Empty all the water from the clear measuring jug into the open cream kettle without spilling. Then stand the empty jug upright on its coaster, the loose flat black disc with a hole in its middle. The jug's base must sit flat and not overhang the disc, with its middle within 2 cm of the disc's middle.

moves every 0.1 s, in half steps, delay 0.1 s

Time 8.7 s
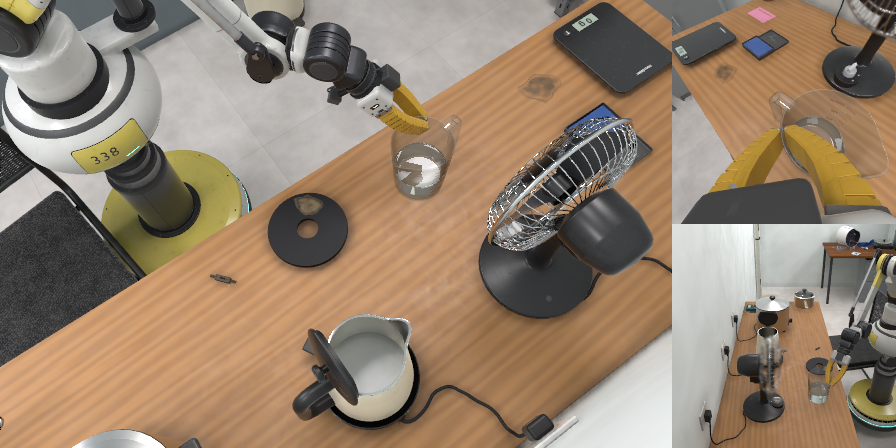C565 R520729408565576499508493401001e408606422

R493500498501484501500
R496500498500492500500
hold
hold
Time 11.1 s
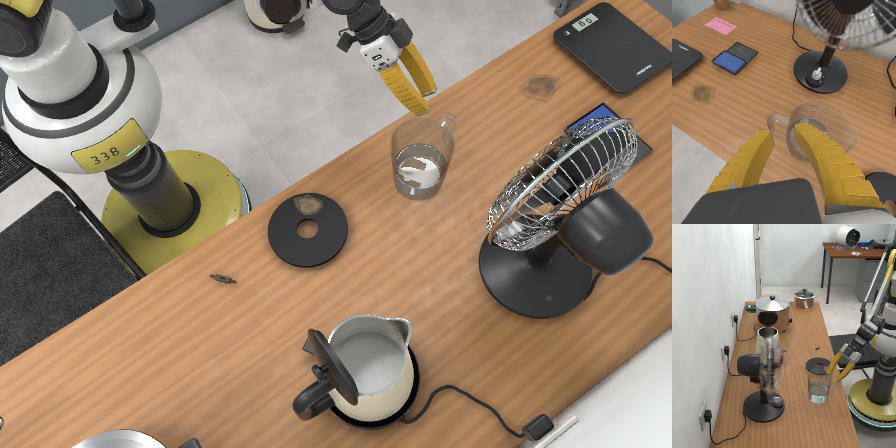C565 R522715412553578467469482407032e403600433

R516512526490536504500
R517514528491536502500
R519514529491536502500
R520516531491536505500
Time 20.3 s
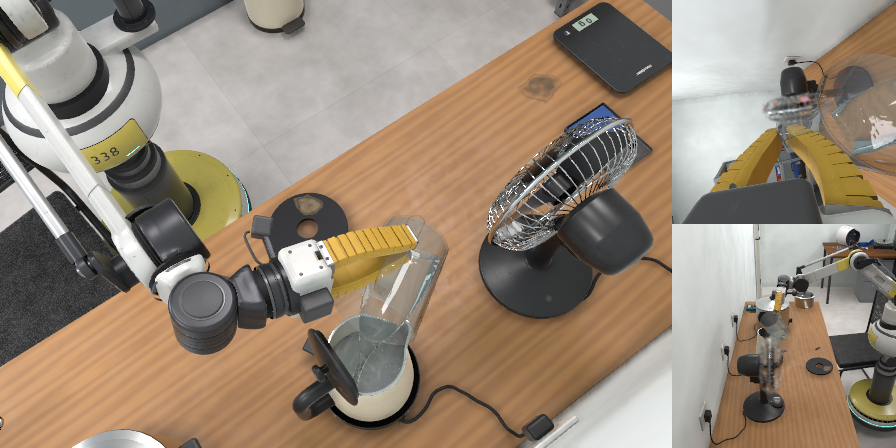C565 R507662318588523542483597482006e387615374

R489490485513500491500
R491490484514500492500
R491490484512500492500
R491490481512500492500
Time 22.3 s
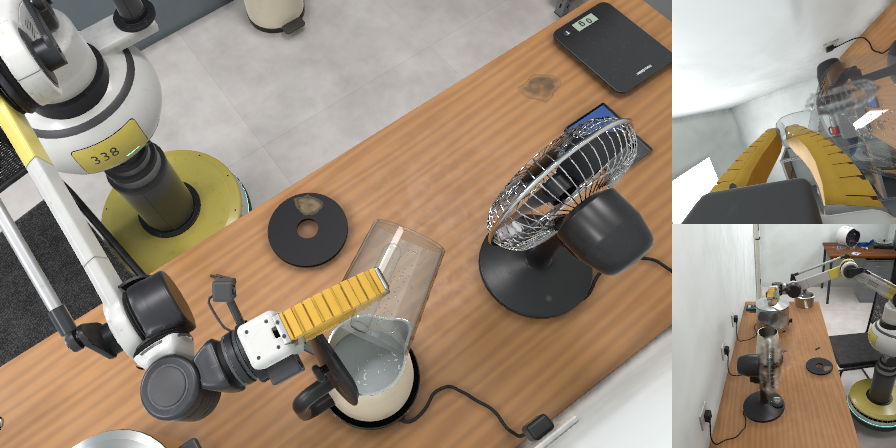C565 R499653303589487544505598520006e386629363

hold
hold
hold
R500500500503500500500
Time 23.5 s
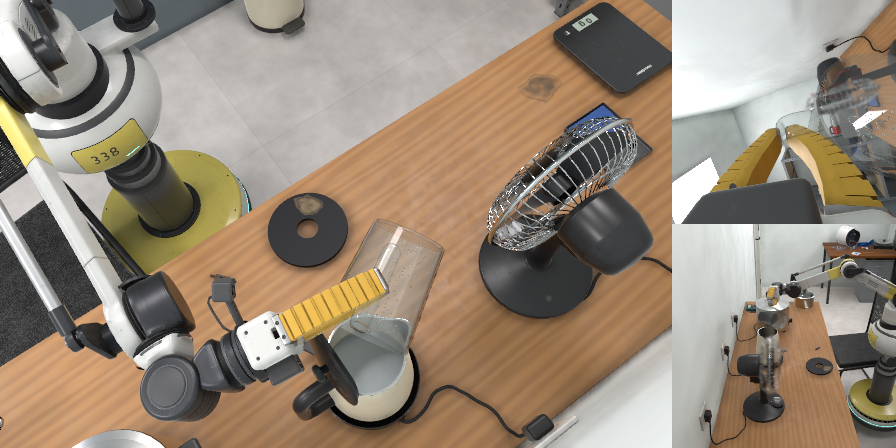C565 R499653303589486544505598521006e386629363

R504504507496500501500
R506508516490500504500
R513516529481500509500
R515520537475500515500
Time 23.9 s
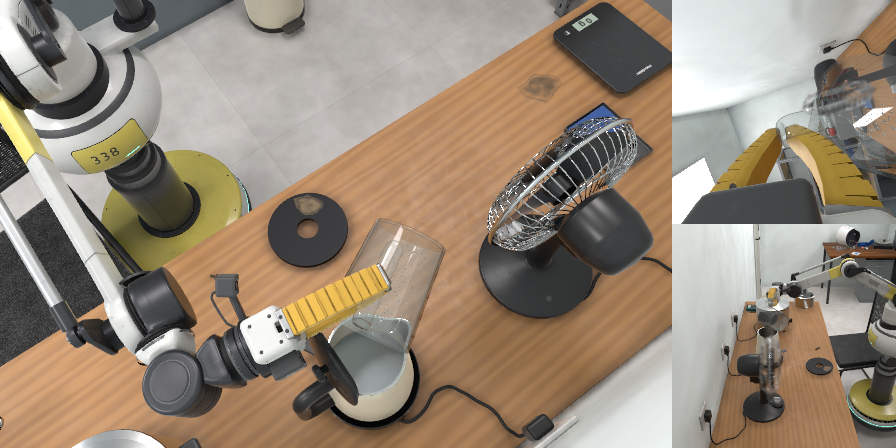C565 R500654305589490545503599516006e386628364

R512520549470500517500
R505514558468502519500
R495512565467502520500
R490514569467502520500
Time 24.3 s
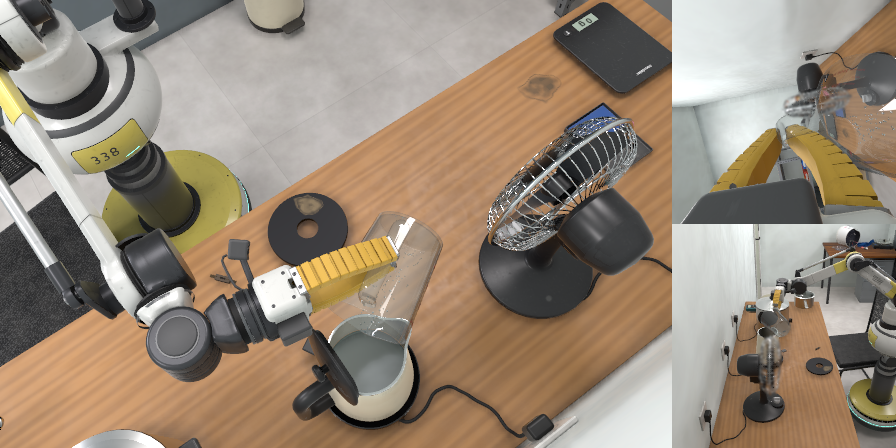C565 R502659318589514543489599491006e384613374

R486520567467500520500
R483524570467500520500
R480526573467502520500
R477530573467504520500
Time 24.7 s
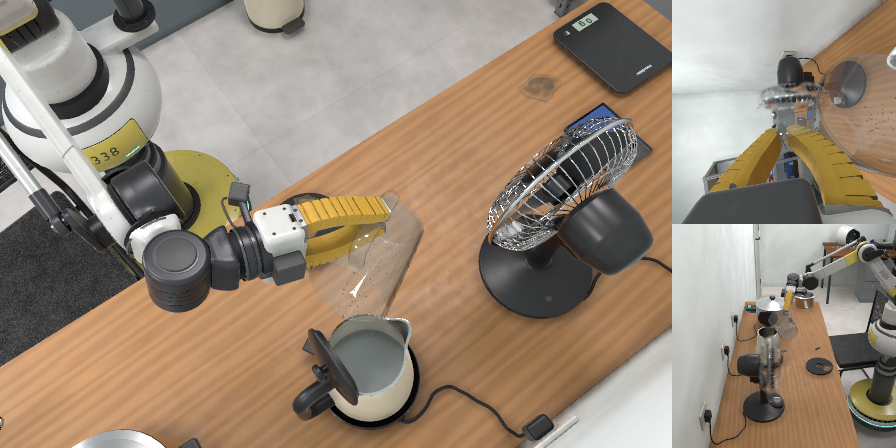C565 R499663330587532537478593471006e381602383

R476534568468504521500
R476536566469504523500
R476538566469506523500
R476540566469506523500
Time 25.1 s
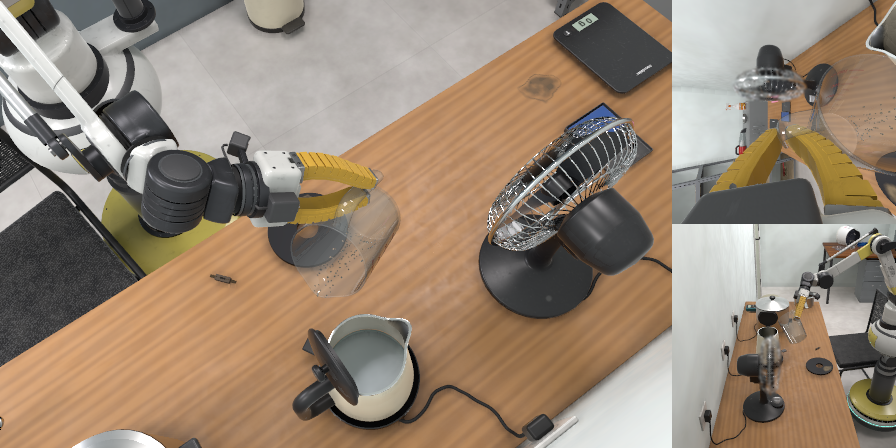C565 R494671346581554523462578450006e373589401

R476544563469506523500
R478548559471506524500
R476550557469508526500
R477552554469508526500
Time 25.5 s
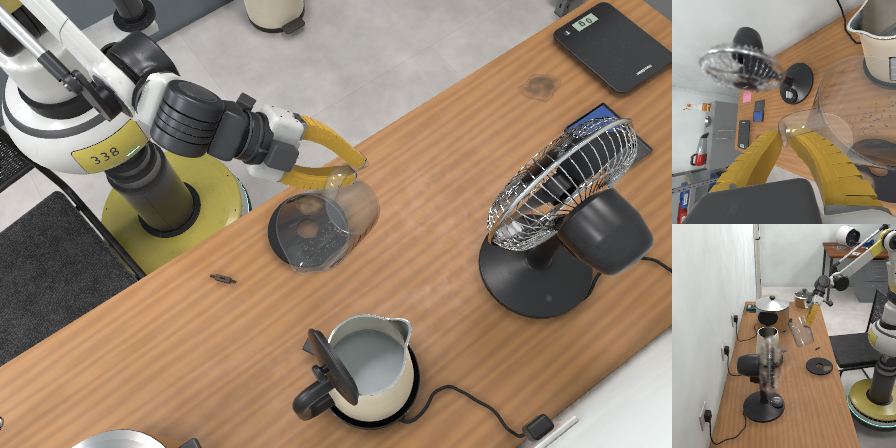C565 R489681359571570505448558438007e369584413

R478554550469508523500
R480554549471508524500
R480558549471508524500
R480560546471506524500
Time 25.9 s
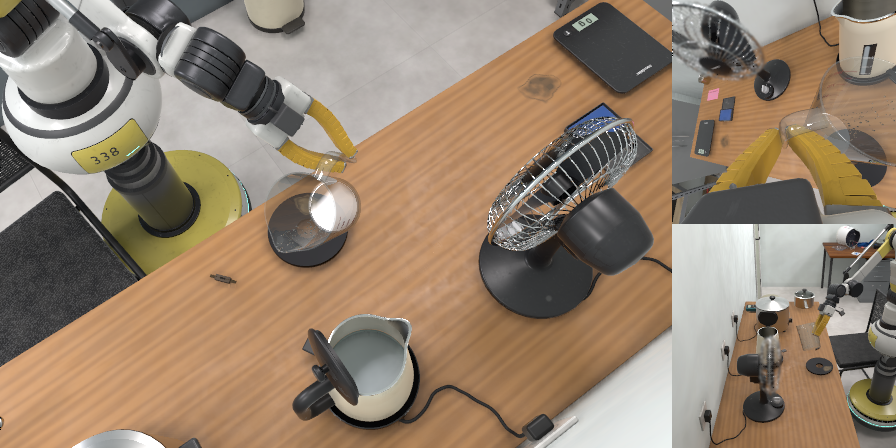C565 R485693369559579485436535431007e369582419

R481564542471506524500
R483566540469506526500
R486566535469506526500
R484570533469508526500
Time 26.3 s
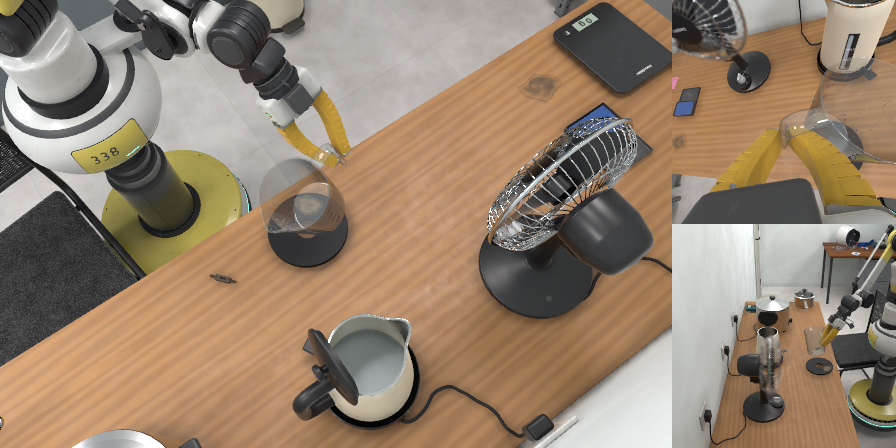C565 R482705377547582468431512429007e375584422

R485578531472508526500
R486586529475506523500
R489582524479504519500
R491570517485502516500
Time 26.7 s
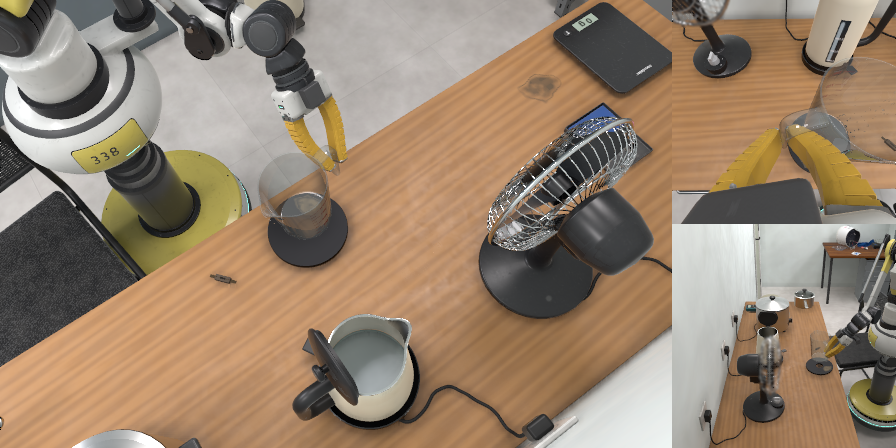C565 R479722383533580450427487432007e391592425

R494552508
R497532503497502506500
R499516501
hold
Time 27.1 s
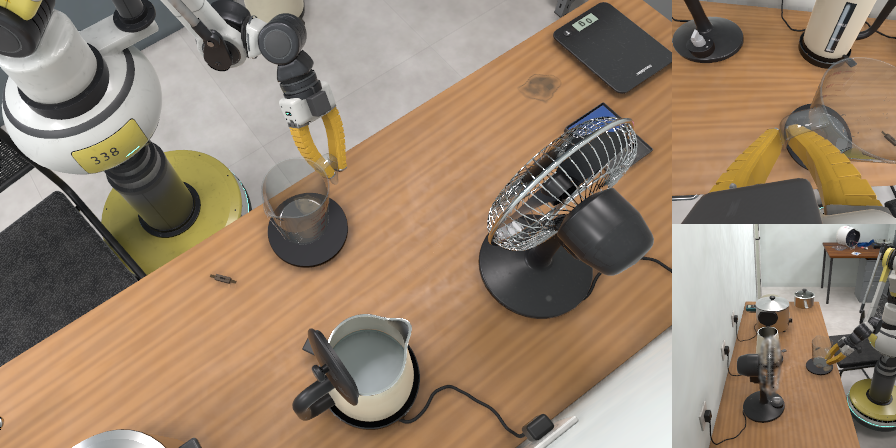C565 R478732385527579445428479434007e403600427

hold
hold
hold
hold
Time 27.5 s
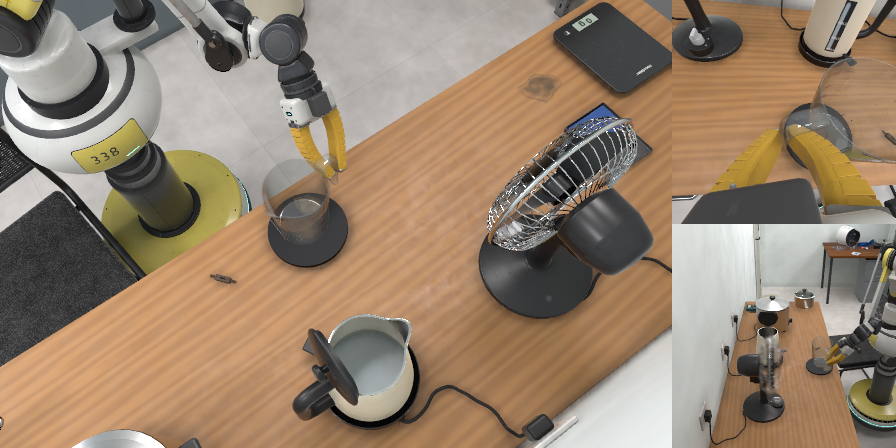C565 R478732385527579445428479434007e403600427

hold
hold
hold
hold
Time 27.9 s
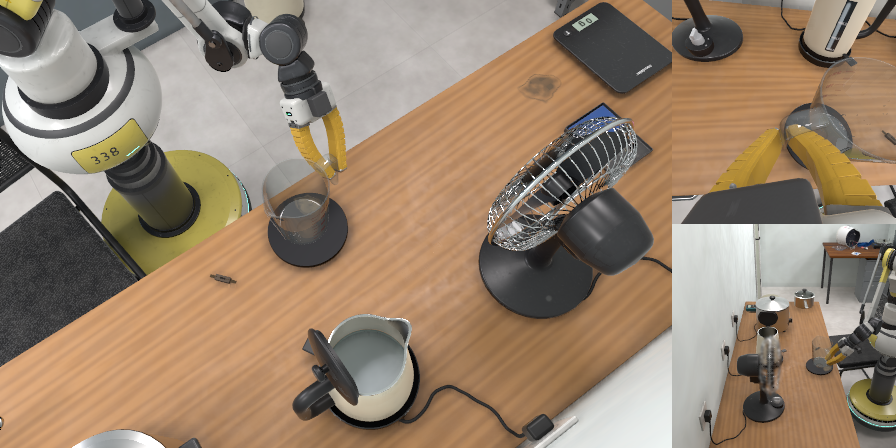C565 R478732385527579445428479434007e403600427

hold
R500500500499500501500
hold
hold
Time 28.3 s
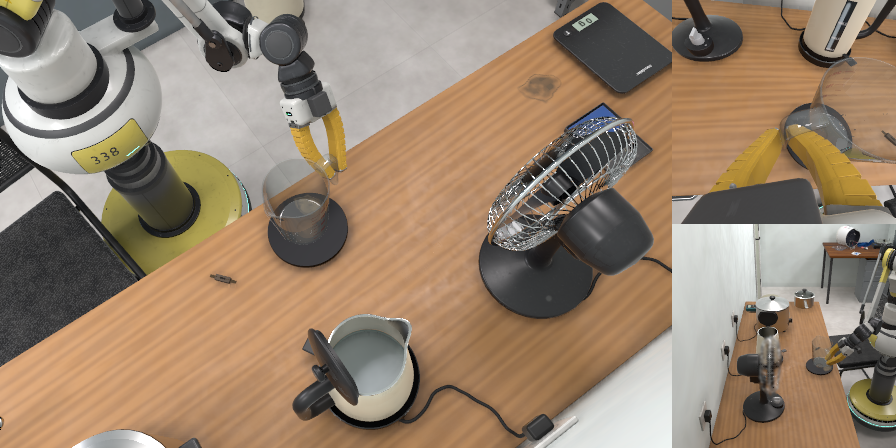C565 R478732384527579445428479434007e403601427

R500498500
hold
hold
R500500500
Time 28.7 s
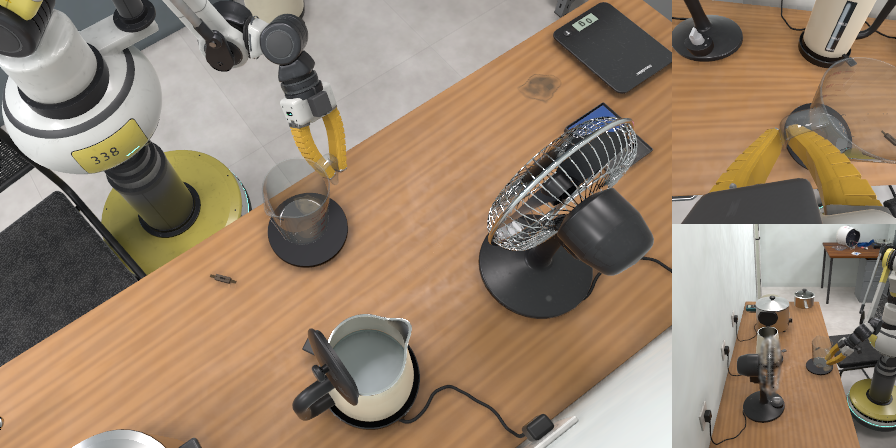C565 R478732384527579445428479434007e403601427

R501508499500498497500
R504518496500496494500
R503522494500496494500
R503520497499498496500
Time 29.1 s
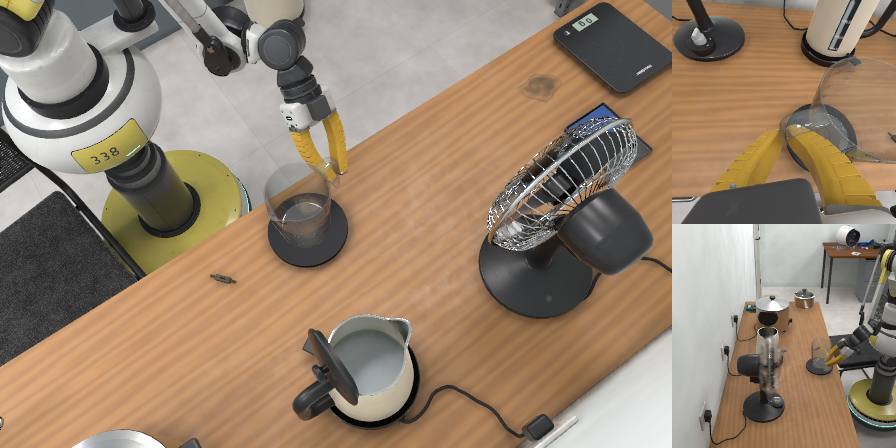C565 R479734384530578445428481433007e405602426

R501516499
R500510500
R500504500
hold
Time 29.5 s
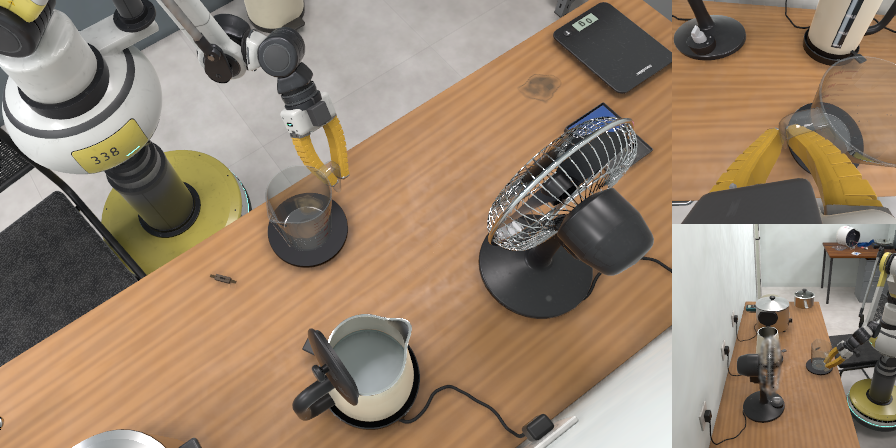C565 R479737384532577445428482433007e407605426

R500500500
hold
R500500500500500500525
hold
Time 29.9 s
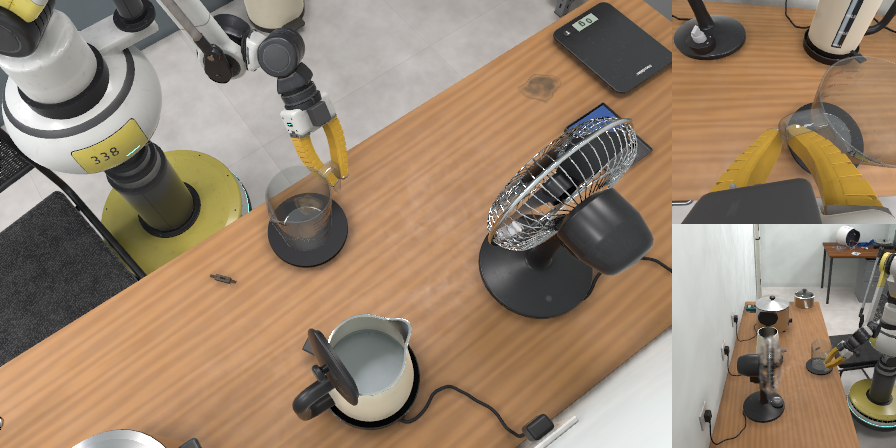C565 R479737384532578445428482433007e407605426

hold
hold
hold
hold
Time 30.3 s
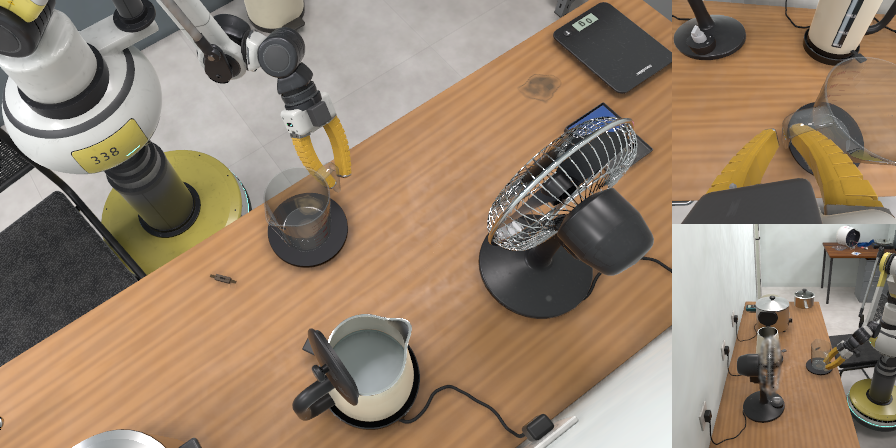C565 R479737384532578445428482433029e407605426

R499500501
R495492507
R491480514
R485462525
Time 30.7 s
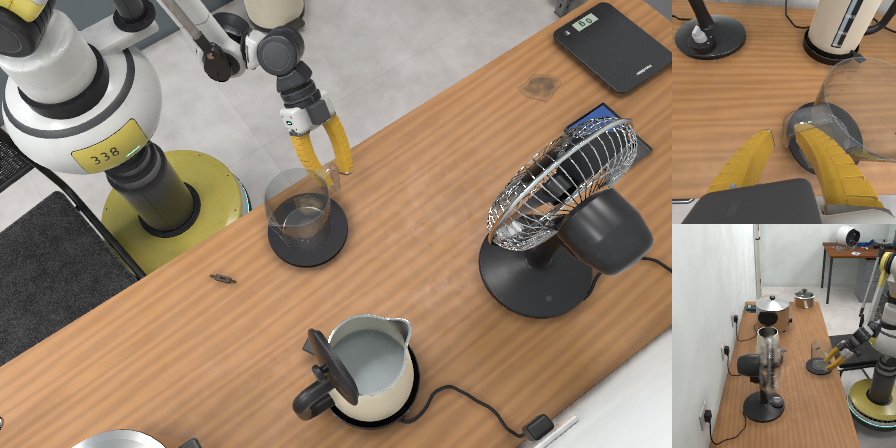C565 R478735385532578445428482433031e406603427

R477446537500500500513
R471430548
R465418557500500500540
R464416558500500500540
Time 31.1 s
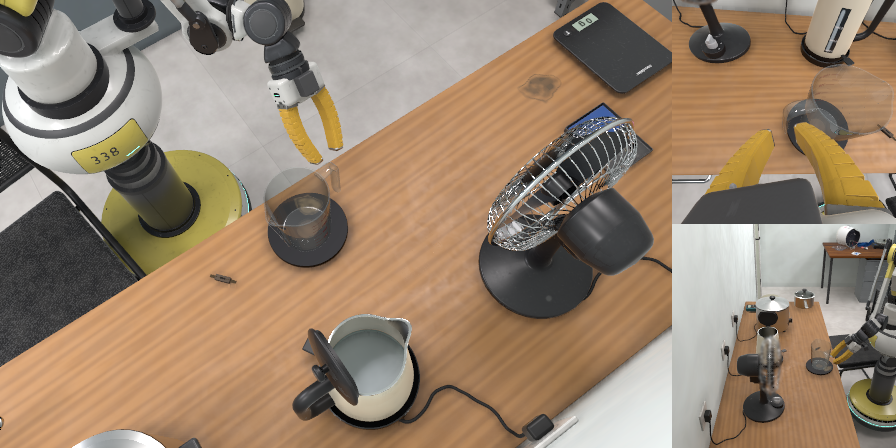C565 R474724393531578445428482433031e397595431

R467422555500500500540
R474436546500500500540
R482456530499498499538
R492482512
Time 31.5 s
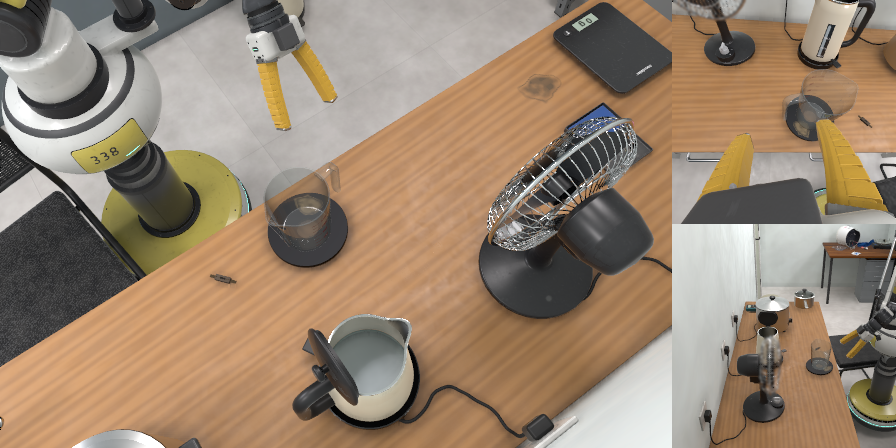C565 R467709404531578446428482433101e379585436

R498494504500500500500
R501500501
hold
hold
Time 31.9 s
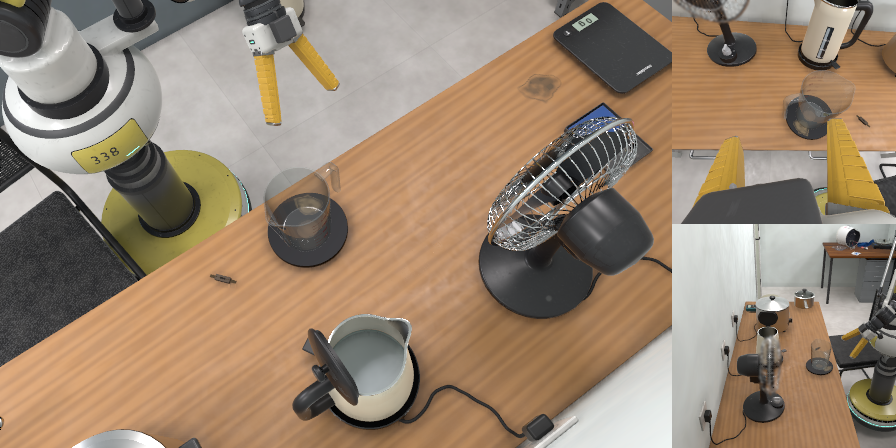C565 R467707405532578446429482432111e376583436

hold
hold
hold
hold
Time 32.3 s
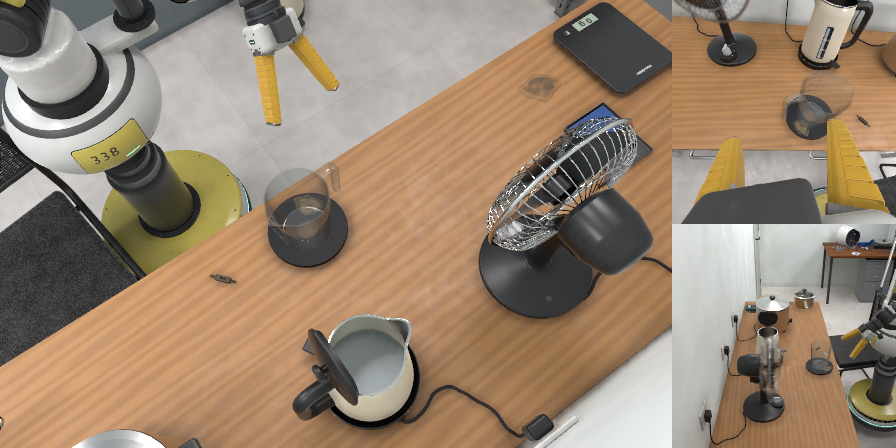C565 R467707405532578446429482432111e376583436

hold
hold
hold
hold
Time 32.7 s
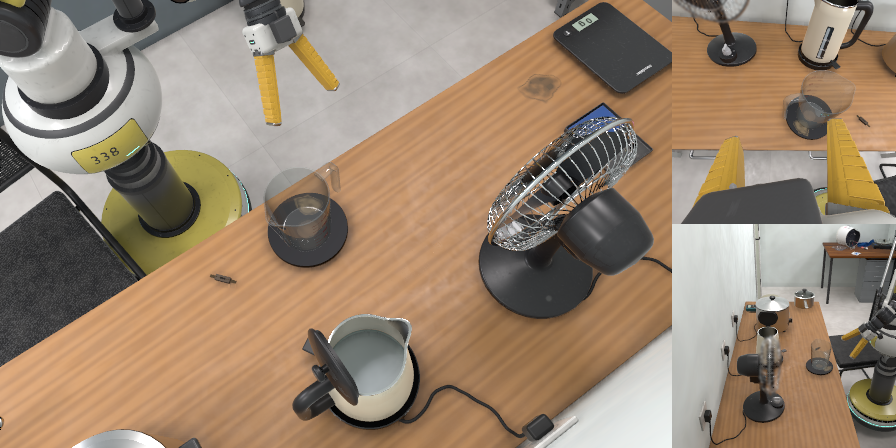C565 R467707405532578446429482432111e376583436

hold
hold
hold
hold
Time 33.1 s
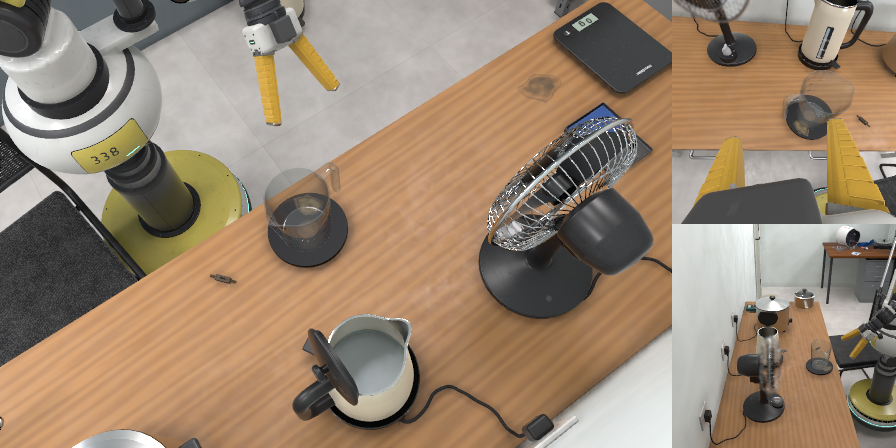C565 R467707405532578446429482432111e376583436

done
